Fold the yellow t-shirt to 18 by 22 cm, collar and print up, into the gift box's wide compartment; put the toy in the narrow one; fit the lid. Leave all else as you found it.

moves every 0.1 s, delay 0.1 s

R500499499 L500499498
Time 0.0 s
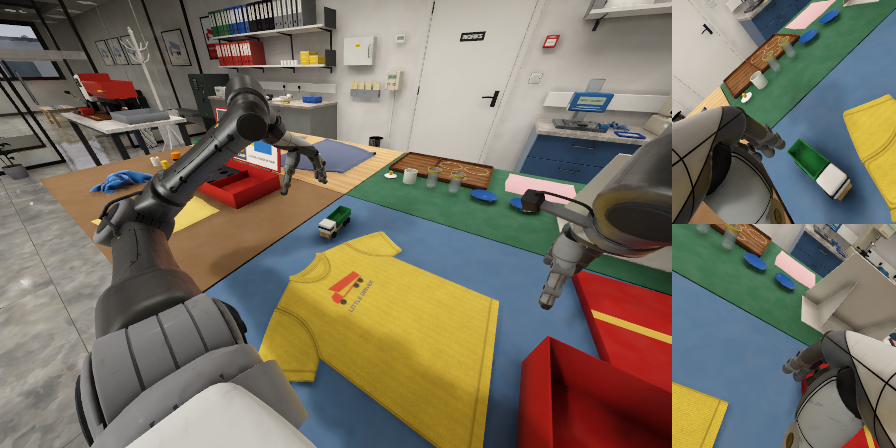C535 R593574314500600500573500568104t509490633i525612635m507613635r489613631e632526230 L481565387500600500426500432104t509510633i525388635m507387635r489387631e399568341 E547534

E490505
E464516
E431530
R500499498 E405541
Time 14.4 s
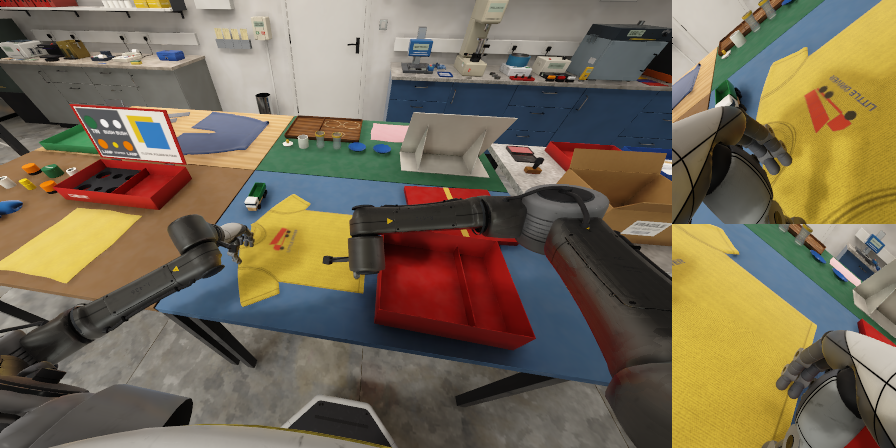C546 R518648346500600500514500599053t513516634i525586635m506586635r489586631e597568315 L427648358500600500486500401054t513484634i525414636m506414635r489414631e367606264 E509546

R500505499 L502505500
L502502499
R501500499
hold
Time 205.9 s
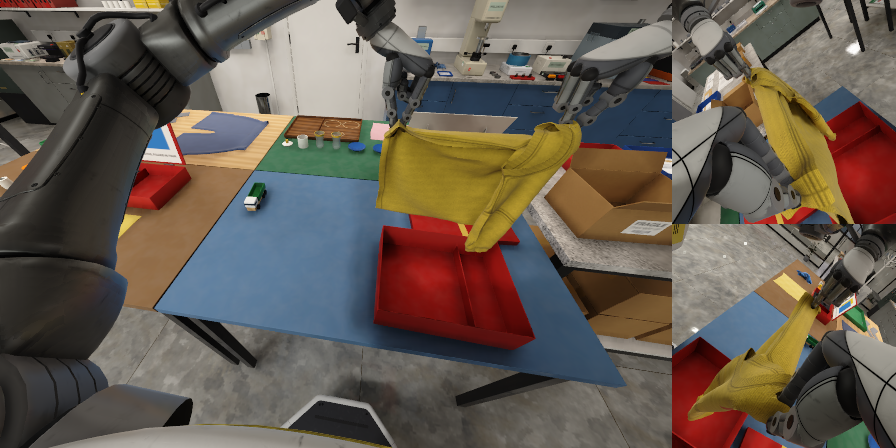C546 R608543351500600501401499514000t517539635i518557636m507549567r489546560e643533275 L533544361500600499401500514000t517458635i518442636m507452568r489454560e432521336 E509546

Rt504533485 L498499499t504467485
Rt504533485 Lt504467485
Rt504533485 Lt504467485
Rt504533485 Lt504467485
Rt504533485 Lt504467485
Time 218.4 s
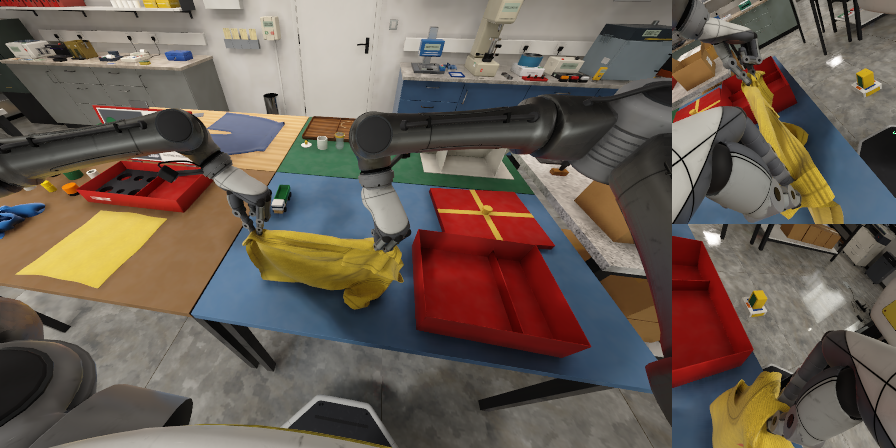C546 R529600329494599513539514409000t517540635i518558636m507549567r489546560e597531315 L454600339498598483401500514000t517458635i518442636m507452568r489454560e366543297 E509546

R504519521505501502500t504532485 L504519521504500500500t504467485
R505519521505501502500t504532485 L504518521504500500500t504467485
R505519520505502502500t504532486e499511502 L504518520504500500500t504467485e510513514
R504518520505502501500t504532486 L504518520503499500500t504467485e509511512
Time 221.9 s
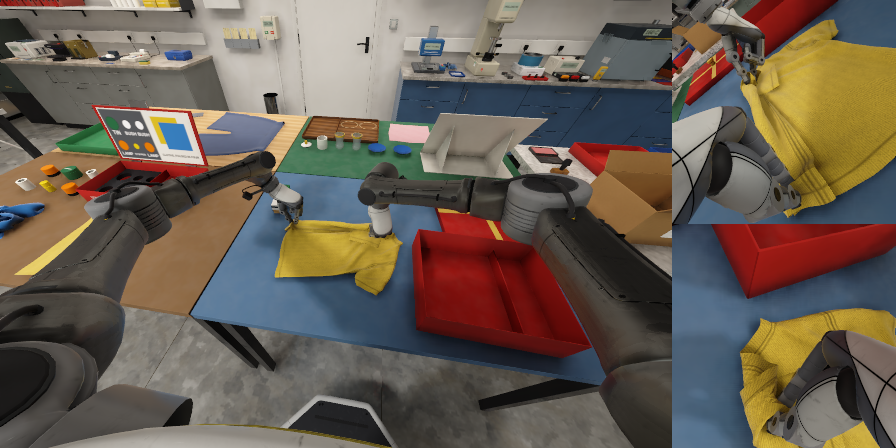C546 R537649384483585550527553419000t517540635i518558636m507548569r489546561e590565318 L462649395500600500401500514000t517459635i517442636m507452569r489454561e402577325 E509546

Rt498489500i497515499m500499508r500498507 Lt498513500i499486500m500500504r500501506
Rt498490500i497513499m500500502r500499505 Lt498511500i499488499m500500502r500501505
Rt499497500i499504500m500500502 Lt499504500i499496500m500500502
Rm500500502
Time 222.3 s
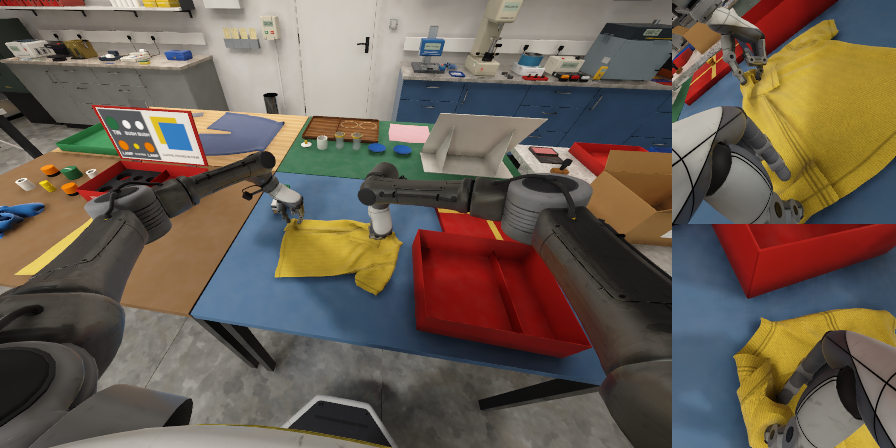C546 R537649384483585550527553419014t515529634i516572635m507547578r489543570e590565317 L462649395500600500401500514014t515471634i517428635m507453577r489456570e402577325 E509546

Rt501505500i501499500 Lt500499500m500500502
Rt501509499i501495499m500501499r500501498 Lt500499500
Rt501511498i501493498m500500496r500500497 Li500501500
Rt501507499r500500497
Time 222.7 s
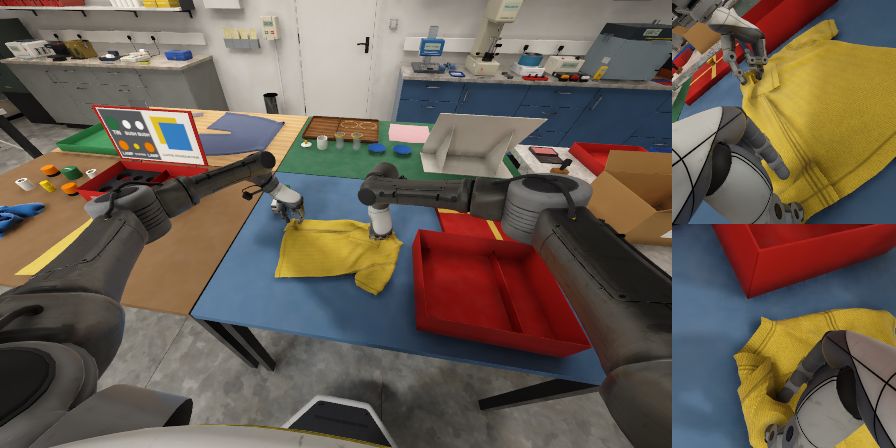C546 R537649384483585550527553419010t516533634i517572635m507547579r489543571e590565317 L462649395500600500401500514015t515471634i516427635m507453579r489457571e402577325 E509546

Rt500503500i500498500m500500497r500500497
Rt499499500i500501501m500500497r500500497
Ri499502501m500500497r500500497
Rt499498501m500501498r500501498
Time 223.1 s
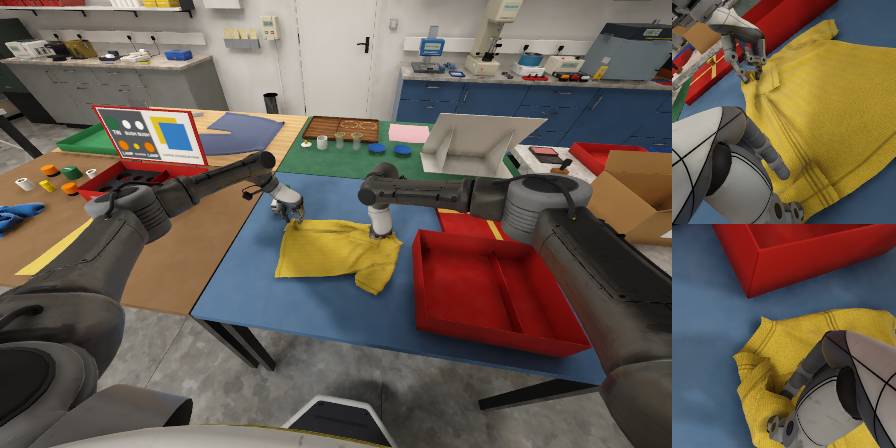C546 R537649384483585550527553419002t517538633i517567634m507547575r489544566e590565317 L462649395500600500401500514014t515471634i516428635m507453580r489457571e402577325 E509546

Ri499502501m499500500r500501500
Rt500498501m499500502r500500502
Rt500499500m500500503r500500503
Rt500501500i500499500m500500503
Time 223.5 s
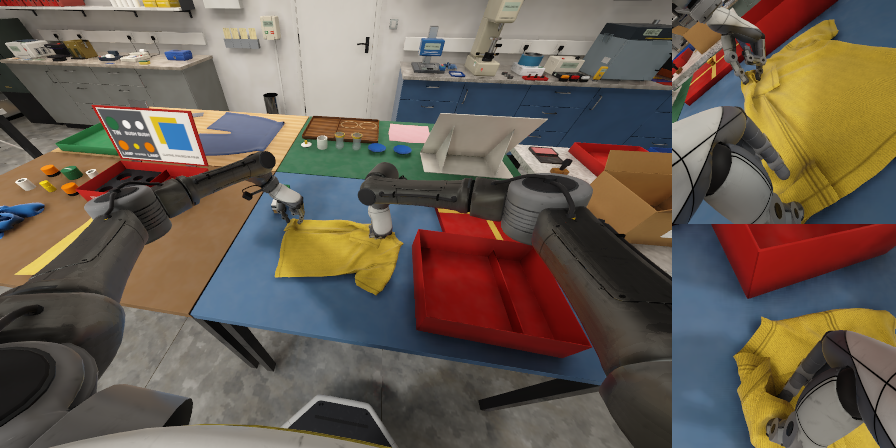C546 R537649384483585550527553419006t516536634i516570635m507547574r489544566e590565317 L462649395500600500401500514014t515471634i516428635m507453580r489457571e402577325 E509546

R501498498500501500500t500501500i500499500r500500502 Lt500502500i500498500
R502493496498502500500t499498500i500501500m500500502r500499502 L501497499t499505500i500495500
R502488493497503499500t499492500i500505500m500500502r500499503 L501495499
R502482491496505499500t498489500i500507500m500500502 L501493499
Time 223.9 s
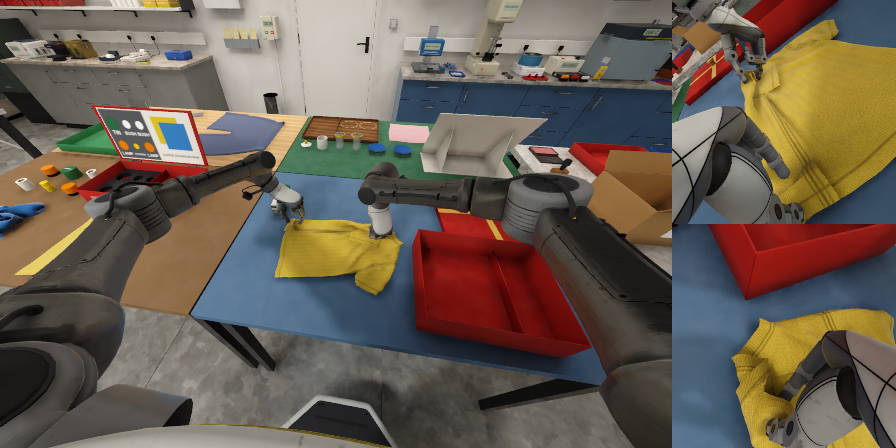C546 R537648383484586549526552418006t516536634i516570635m507547577r489544569e590564317 L462649395500600500401500514017t515473634i516426635m507453580r489457571e402577325 E509546

R503479490494506499500m500500502r500500502 L500491498
R504480491494508499500t499495500m500500502 L500490498
R505482493494511500500 L500489498
R506482495494513502500e499491501 L501487498
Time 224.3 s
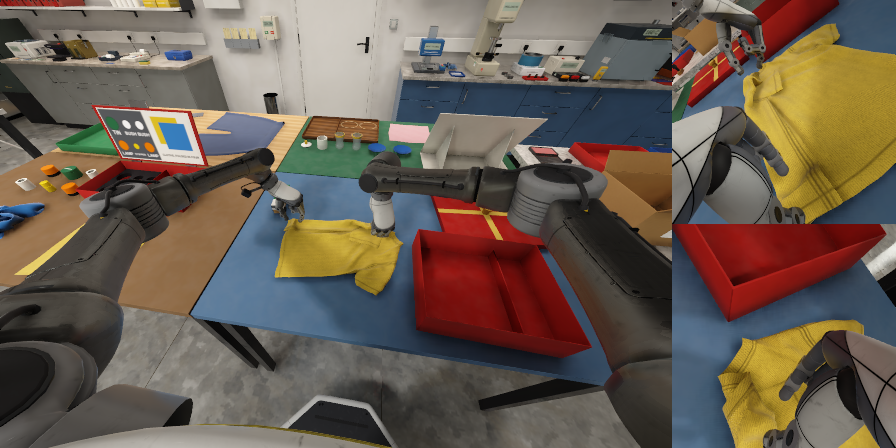C546 R538640380490589544519545413020t514525634i516576635m507547579r489543571e591559318 L462646395500600500401500514021t514476634i516423635m507453580r489457571e401575325 E509546

R508482496495515503500e501491501 L501486498
R509483496495515503500 L501486498
R508483495495515503500 L501487498
R508484496495516502500 L500487497500499500500
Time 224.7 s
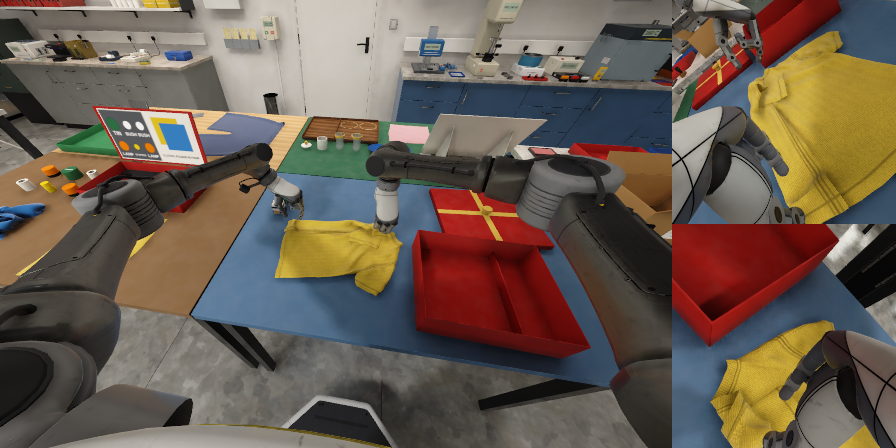C546 R541634378496592538498538408021t514524634i516577635m507547580r489543571e594556317 L462641394500600500401500514021t514476634i516423635m507453580r489457571e399573325 E509546

R508484496495516502500 L499486497500497500500
R507485496495516503500 L499486497500496500500
R508486497496516503500 L500487496500496500500e495491499
R508487497496516503500 L500487496500496500500
